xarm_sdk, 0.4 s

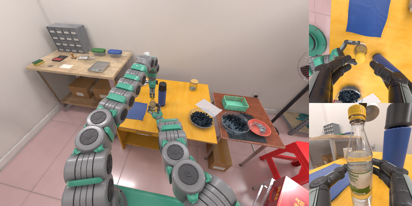R 831 171 105, 87 50 0, 50 -87 0, 49, tips 0 -35 144, 12 32 146, -12 31 146. L 834 173 247, 0 0 -100, 99 13 0, 42, tips 0 30 146, 12 -29 147, -12 -29 147. Camera 31 14 942, 70 13 -70, 17 -98 0
right.set_servo_cartesian([830.8, 171.0, 105.0, 99.9, -89.9, 110.1])
right.set_gripper_position(332)
right.move_thumb(0.0, -34.9, 144.4)
right.move_index(11.5, 31.5, 145.9)
right.move_middle(-11.5, 31.5, 145.9)
left.set_servo_cartesian([834.5, 172.9, 247.1, -179.8, 0.1, 97.5])
left.set_gripper_position(285)
left.move_thumb(0.0, 30.2, 145.6)
left.move_index(11.5, -29.3, 146.9)
left.move_middle(-11.5, -29.2, 146.9)

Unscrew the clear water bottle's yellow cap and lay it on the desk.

right.set_servo_cartesian([830.6, 170.9, 104.9, 101.9, -89.9, 108.2])
right.set_gripper_position(231)
right.move_thumb(0.0, -4.0, 134.1)
right.move_index(11.5, 7.2, 139.1)
right.move_middle(-11.5, 7.1, 139.0)
left.set_servo_cartesian([834.4, 172.5, 217.0, -179.9, 0.2, 97.6])
left.set_gripper_position(180)
left.move_thumb(0.0, 22.4, 145.6)
left.move_index(11.5, -20.1, 146.8)
left.move_middle(-11.5, -20.5, 146.8)
